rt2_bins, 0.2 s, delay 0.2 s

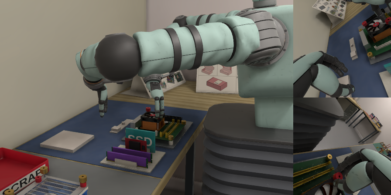R 347 -28 90, -1 0 -100, -38 93 1, 9, tips 10 27 104, 20 48 105, 5 50 105. L 497 100 130, 0 0 -100, -35 94 0, 28, tips 13 -19 105, 20 -60 106, 6 -59 105. Base. Camera 82 979 449, 28 -92 -27, -96 -29 0

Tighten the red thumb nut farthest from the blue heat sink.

0 128 127 128 128 128 104 255 128 128 128 128 129 128 128 128 128 128 128 128 128 128 128 166 128 128 128 128 128 128 128 128 128 128 128 128
